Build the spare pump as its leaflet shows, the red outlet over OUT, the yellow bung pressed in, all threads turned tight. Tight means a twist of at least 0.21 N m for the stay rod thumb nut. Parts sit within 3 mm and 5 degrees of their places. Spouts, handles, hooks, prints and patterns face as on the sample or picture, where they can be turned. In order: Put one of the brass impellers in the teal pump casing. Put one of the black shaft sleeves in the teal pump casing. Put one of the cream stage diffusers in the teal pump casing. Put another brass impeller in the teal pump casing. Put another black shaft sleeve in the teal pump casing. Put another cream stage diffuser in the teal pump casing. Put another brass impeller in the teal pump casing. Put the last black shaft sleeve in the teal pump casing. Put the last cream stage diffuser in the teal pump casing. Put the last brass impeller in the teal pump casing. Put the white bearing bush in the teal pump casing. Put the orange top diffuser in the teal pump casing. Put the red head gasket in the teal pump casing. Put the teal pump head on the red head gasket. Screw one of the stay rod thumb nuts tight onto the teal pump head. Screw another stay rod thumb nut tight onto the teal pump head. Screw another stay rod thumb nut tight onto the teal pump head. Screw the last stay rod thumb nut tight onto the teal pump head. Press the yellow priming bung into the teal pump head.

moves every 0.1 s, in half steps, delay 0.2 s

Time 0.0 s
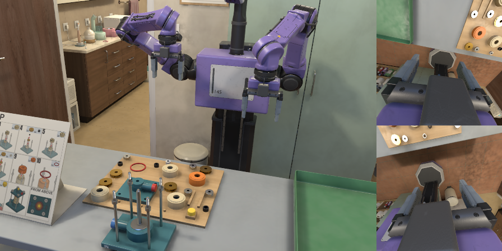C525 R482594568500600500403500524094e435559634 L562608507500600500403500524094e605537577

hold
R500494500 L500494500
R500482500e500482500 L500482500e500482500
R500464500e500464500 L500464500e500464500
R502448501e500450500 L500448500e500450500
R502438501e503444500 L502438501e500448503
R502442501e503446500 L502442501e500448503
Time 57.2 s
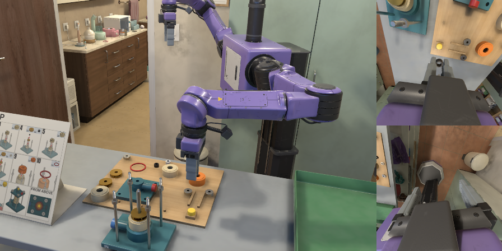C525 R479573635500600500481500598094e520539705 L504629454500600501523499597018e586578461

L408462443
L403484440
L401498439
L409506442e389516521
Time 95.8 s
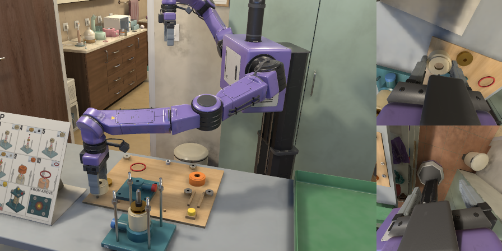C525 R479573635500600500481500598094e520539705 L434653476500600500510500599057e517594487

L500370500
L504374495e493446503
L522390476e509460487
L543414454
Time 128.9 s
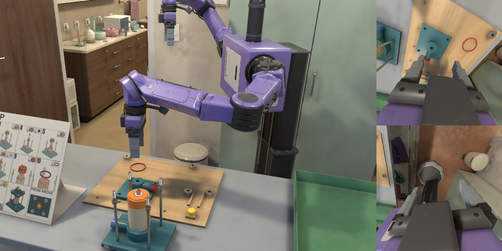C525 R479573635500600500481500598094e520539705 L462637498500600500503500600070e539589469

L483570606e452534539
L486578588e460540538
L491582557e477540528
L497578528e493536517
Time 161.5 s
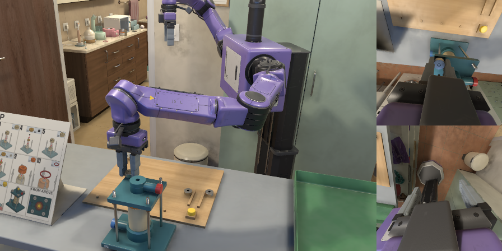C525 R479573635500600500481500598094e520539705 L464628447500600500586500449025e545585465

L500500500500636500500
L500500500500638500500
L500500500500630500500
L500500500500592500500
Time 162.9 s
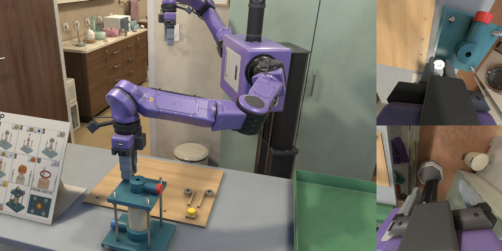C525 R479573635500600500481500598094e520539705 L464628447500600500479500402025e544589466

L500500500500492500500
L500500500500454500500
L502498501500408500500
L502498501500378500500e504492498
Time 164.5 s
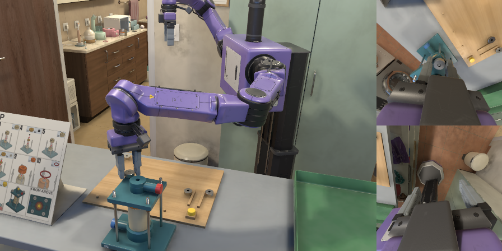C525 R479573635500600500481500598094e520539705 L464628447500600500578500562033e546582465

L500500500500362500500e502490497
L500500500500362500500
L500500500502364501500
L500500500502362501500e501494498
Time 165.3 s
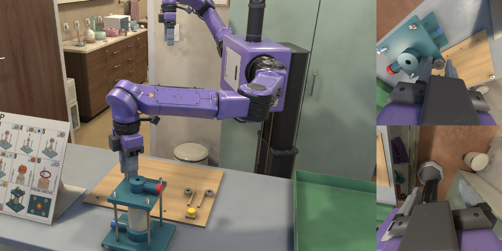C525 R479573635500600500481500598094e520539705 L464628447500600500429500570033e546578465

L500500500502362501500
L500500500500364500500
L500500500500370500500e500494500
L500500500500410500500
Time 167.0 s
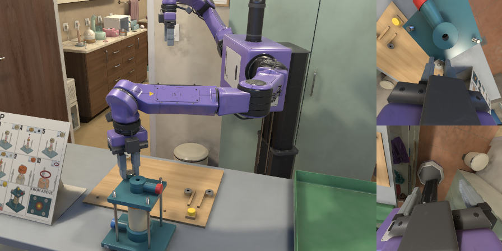C525 R479573635500600500481500598094e520539705 L464628447500600500405500468025e546576465

L500500500500638500500
L498500499500638500500
L498500499500638500500
L498500499500636500500e498514499
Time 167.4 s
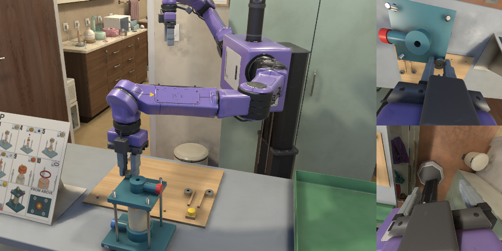C525 R479573635500600500481500598094e520539705 L464628447500600500413500548025e546578465

L498500499500638500500
L498500499500638500500
L498500499500638500500
Re500500500 L498500499499638502500e499512502
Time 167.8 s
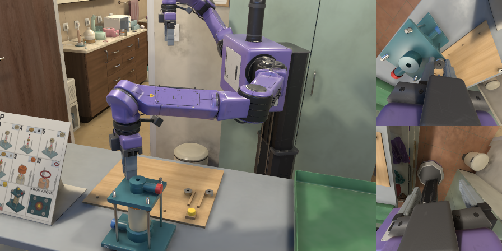C525 R479573635500600500481500598094e520539705 L464628447500600500478500598025e546580465

L497500500499638502500
L497500500500638500500
L497500500500638500500e498512503
L499500502499638502500
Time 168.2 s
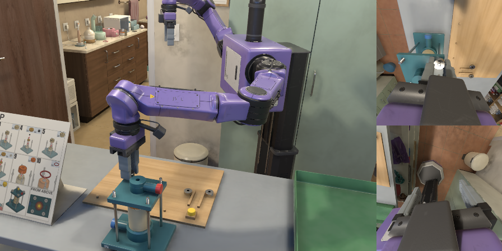C525 R479573635500600500481500598094e520539705 L464628447500600500559500581025e546582465

L499500502499638502500
L499500502500638500500e500516503
L499500502500638500500
L499500502500638500500
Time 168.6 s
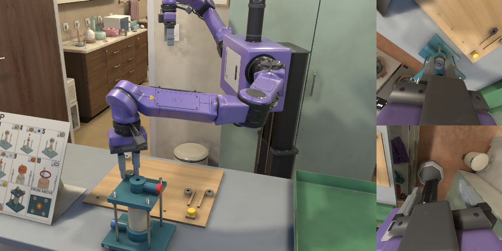C525 R479573635500600500481500598094e520539705 L464628447500600500600500510025e546584465

L499500502500636500500
L499500502500636500500e500514503
L500500503500638500500
L502500501500638500500
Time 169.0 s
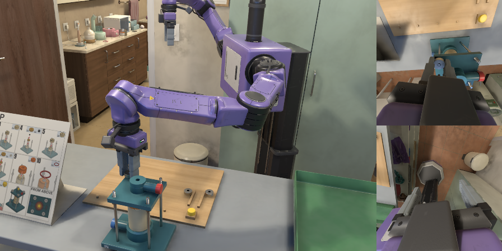C525 R479573635500600500481500598094e520539705 L464628447500600500574500432025e545586465

L502500501500638500500e499512502
L502500501500630500500
L500500500500592500500
hold
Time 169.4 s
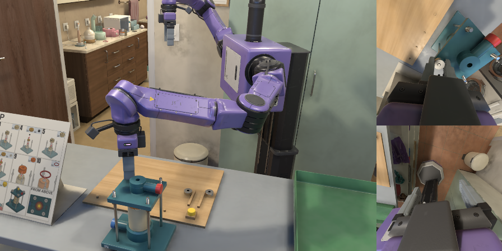C525 R479573635500600500481500598094e520539705 L464628447500600500499500400025e545588466

hold
hold
hold
hold
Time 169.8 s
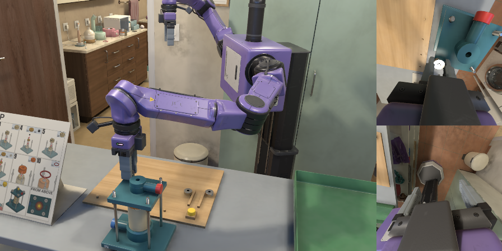C525 R479573635500600500481500598094e520539705 L464628447500600500479500402025e544588466

hold
hold
L501500498
hold
hold
L501500498500500500510
L501500498500500500508
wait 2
L500500500500476500500
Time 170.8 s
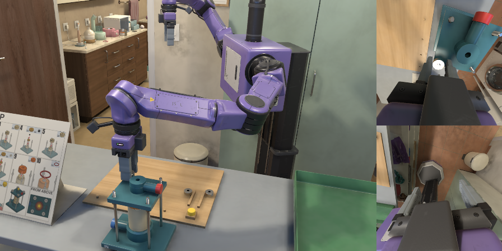C525 R479573635500600500481500598094e520539705 L464628447500600500479500402033e545588466

L499500502500430500500e500498500
L500500500500390500500
L500500500500370500500
L500500500500364500500e504488498
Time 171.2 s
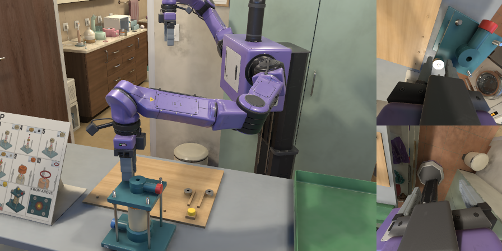C525 R479573635500600500481500598094e520539705 L464628447500600500513500401033e545587466

L500500500500362500500
L502500501500362500500e501494498
L500498500500362500500
L500498500500362500500
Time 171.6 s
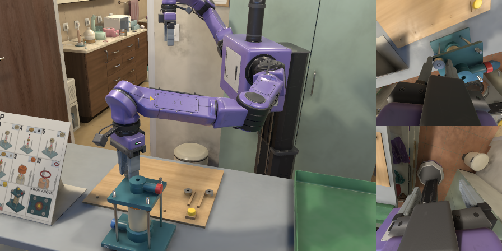C525 R479573635500600500481500598094e520539705 L464628447500600500583500444033e545585465

L500498500500362500500e506490499
L502500501500362500500
L502500501500362500500
L500500500500362500500e500494500
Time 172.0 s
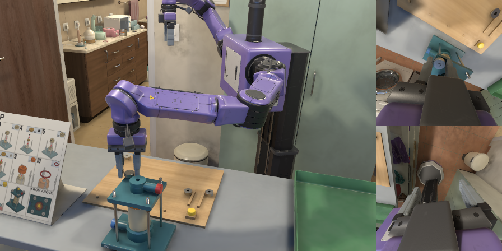C525 R479573635500600500481500598094e520539705 L464628447500600500597500525033e546583465

L500500500500362500500
L500500500500364500500
L500500500500364500500
L500500500500362500500e501490498
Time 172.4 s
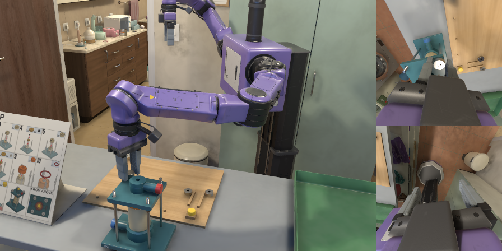C525 R479573635500600500481500598094e520539705 L464628447500600500546500589033e546582465

L500500500500362500500
L500500500502362501500
L500500500502362501500e501492498
L500498500500362500500
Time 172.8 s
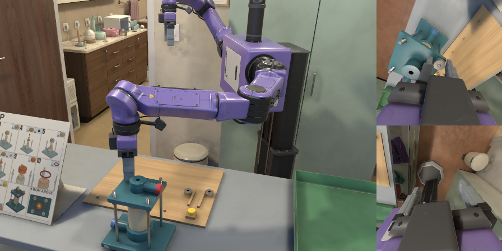C525 R479573635500600500481500598094e520539705 L464628447500600500464500593033e546580465

L500498500500362500500
L500500500500364500500e500492500
L502500501500364500500
L502500501500362500500
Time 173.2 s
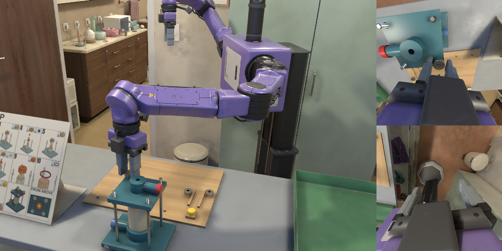C525 R479573635500600500481500598094e520539705 L464628447500600500406500535033e546578465

L500498500500362500500e504492501
L500500500502388501500
L500500500500432500500
hold
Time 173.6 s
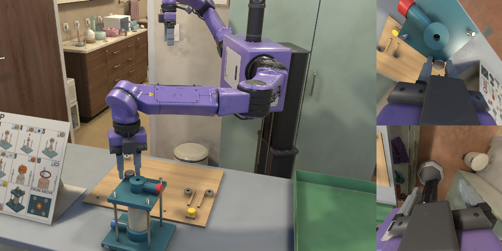C525 R479573635500600500481500598094e520539705 L464628447500600500410500456033e546576465

hold
hold
hold
L500500500500500500467
hold
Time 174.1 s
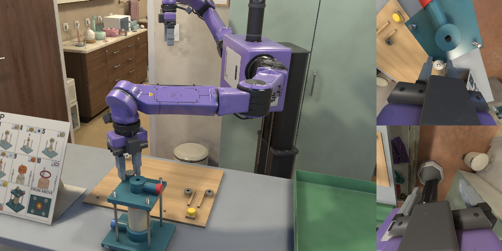C525 R479573635500600500481500598094e520539705 L464628447500600500416500445033e546576465

hold
hold
L500500500500526500500
L500500500500572500500
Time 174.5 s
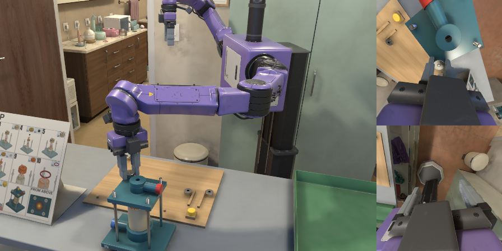C525 R479573635500600500481500598094e520539705 L464628447500600500416500445025e546576465

L500500500500612500500
L500500500500630500500e498514499
L500500500500636500500
L500500500500636500500
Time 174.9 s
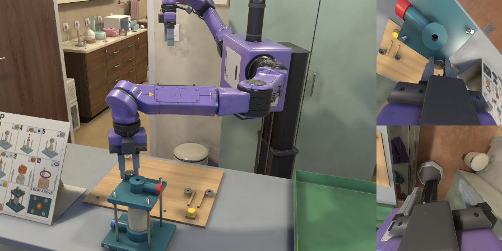C525 R479573635500600500481500598094e520539705 L464628447500600500400500498025e546577465

L500500500500638500500
L500500500500638500500e501512498
L500500500500638500500
L500500500500638500500
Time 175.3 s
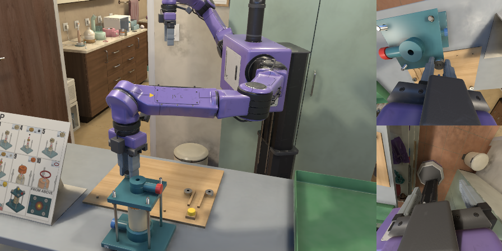C525 R479573635500600500481500598094e520539705 L464628447500600500432500573025e546579465

Re502500501 L500500500500638500500e499512502
L500500500500638500500
L501500498500638500500
L501500498500638500500e499512502
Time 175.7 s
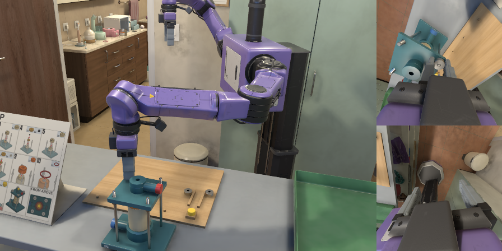C525 R479573635500600500481500598094e520539705 L464628447500600500510500600025e546581465

L501500498500638500500
L501500498500638500500
L501500498500636500500e496512502
L501500498500636500500
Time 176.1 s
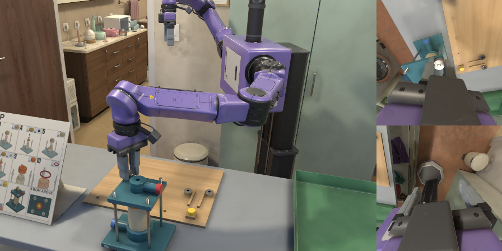C525 R479573635500600500481500598094e520539705 L464628447500600500581500559025e546582465

L501500498500638500500
L500500497500638500500e498512503
L500500497499638502500
L500500497499638502500
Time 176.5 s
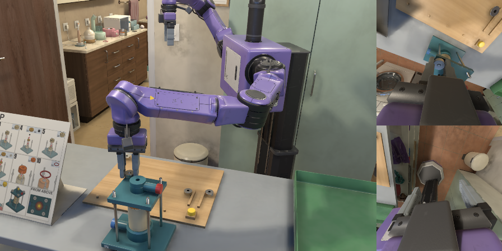C525 R479573635500600500481500598094e520539705 L464628447500600500598500478025e546584465

L500500497499638502500e499516502
L500500497499638502500
L500500497499638502500
L498500499499638502500e499510502
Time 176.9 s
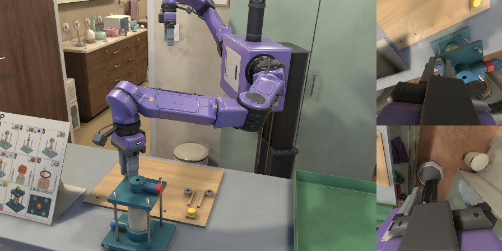C525 R479573635500600500481500598094e520539705 L464628447500600500549500413025e545587465

L498500499499612502500
L498500499499568502500
hold
hold
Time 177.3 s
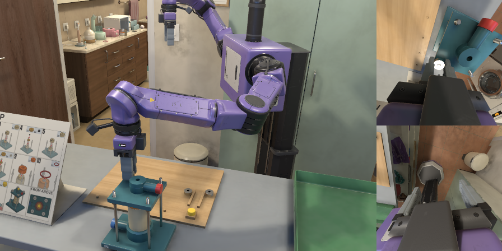C525 R479573635500600500481500598094e520539705 L464628447500600500482500402025e545588466

hold
hold
L500500500499500502510
L500500500499500502508
L500500500
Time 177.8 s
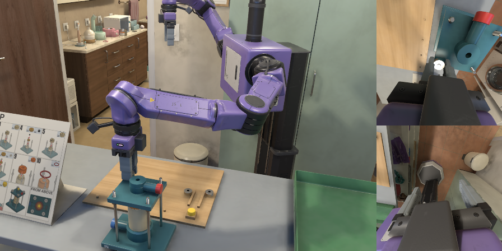C525 R479573635500600500481500598094e520539705 L464628447500600500479500402026e545588466

hold
L500498500500472500500
L500500500500426500500e500498500
L500500500502386501500
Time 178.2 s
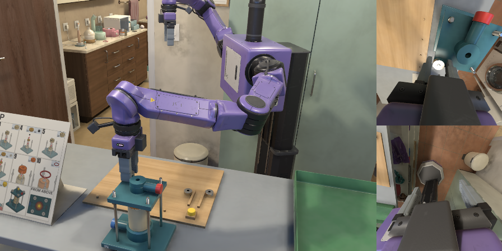C525 R479573635500600500481500598094e520539705 L464628447500600500479500402035e545588466

L500500500502366501500
L500498500500360500500e501488498
L500498500500358500500
L500500500500358500500
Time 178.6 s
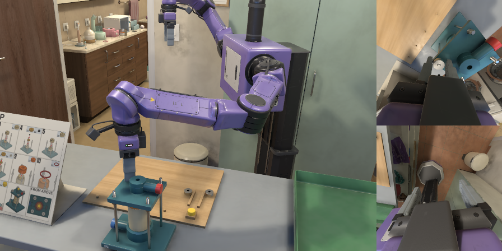C525 R479573635500600500481500598094e520539705 L464628447500600500544500410033e545586465

L500500500500358500500e503492500
L500500500502358501500
L500500500502358501500
L500500500500358500500e503490500
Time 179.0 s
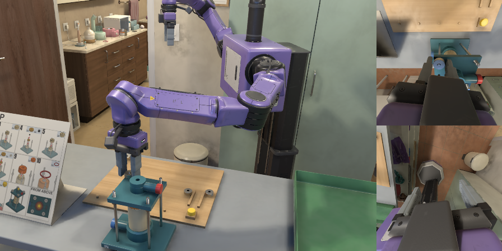C525 R479573635500600500481500598094e520539705 L464628447500600500597500477033e546585465

L500498500500358500500
L500500500500358500500
L500500500500358500500e500490500
L502500501502358501500
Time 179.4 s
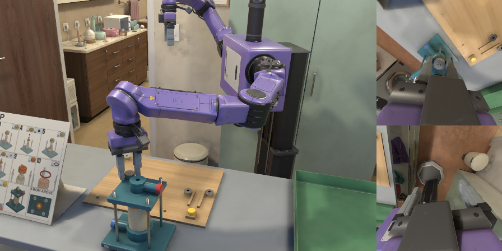C525 R479573635500600500481500598094e520539705 L464628447500600500580500559033e546582465

L502500501502358501500
L500498500502358501500e501490498
L500500500501358498500
L500500500501384498500
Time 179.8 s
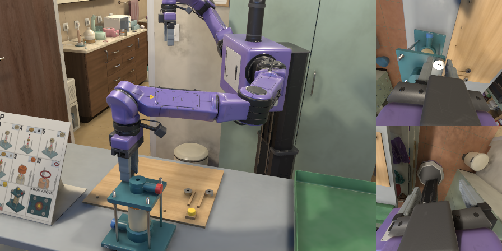C525 R479573635500600500481500598094e520539705 L464628447500600500506500600033e546580465

L500500500500430500500
hold
hold
hold
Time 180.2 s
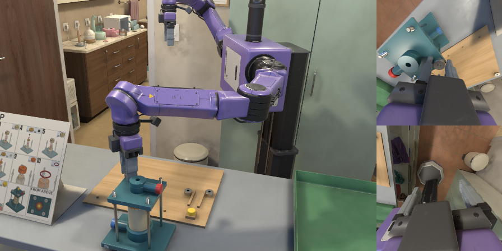C525 R479573635500600500481500598094e520539705 L464628447500600500447500585033e546579465

hold
L500498500500500500467
hold
hold
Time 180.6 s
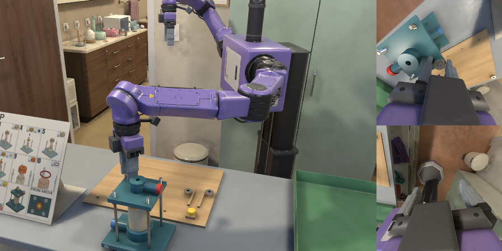C525 R479573635500600500481500598094e520539705 L464628447500600500446500584031e546579465

hold
L500500500500524500500
L500500500500568500500e498510499
L500500500500608500500
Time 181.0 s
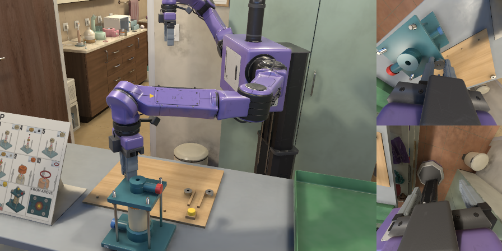C525 R479573635500600500481500598094e520539705 L464628447500600500448500586025e546579465

L500500500500630500500
Re499500502 L500500500500634500500e499512502
L501500498500636500500
L501500498500634500500
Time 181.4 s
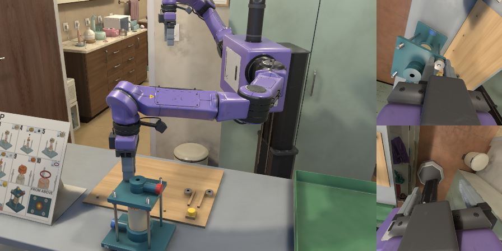C525 R479573635500600500481500598094e520539705 L464628447500600500517500598025e546581465

L501498498500634500500e499512502
L501498498500634500500
L501498498500636500500
L501498498499636502500e497510500
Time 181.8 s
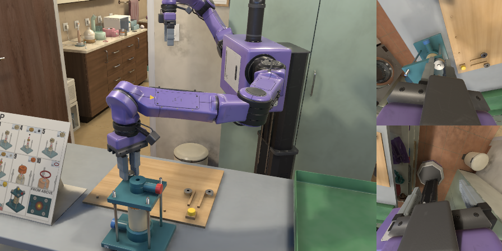C525 R479573635500600500481500598094e520539705 L464628447500600500584500554025e546583465

L501498498499636502500
L500498497499636502500
L500498497499636502500e499512502
L500498497499622502500
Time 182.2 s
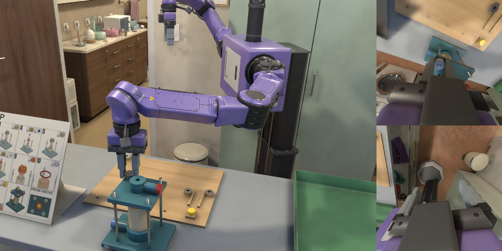C525 R479573635500600500481500598094e520539705 L464628447500600501597500474025e546584465

L500498497499600502500
L498498499499576502500
L498498499499560502500e499510502
L498498499499546502500
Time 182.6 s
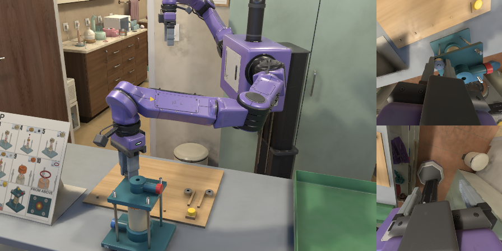C525 R479573635500600500481500598094e520539705 L464629447500600500561500420025e545586465

L498498499499536502500
L500498497499524502500
hold
hold
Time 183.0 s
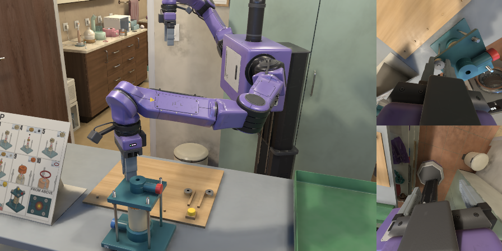C525 R479573635500600500481500598094e520539705 L464629447500600500540500409025e545587466

hold
L500500500500500500500
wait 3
L500500500500500500510
L500500500500500500508
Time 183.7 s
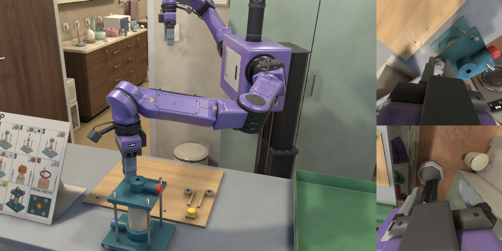C525 R479573635500600500481500598094e520539705 L464629447500600500539500408025e545587465

L500498500
L500474500
L502442501
L516426509500486500500
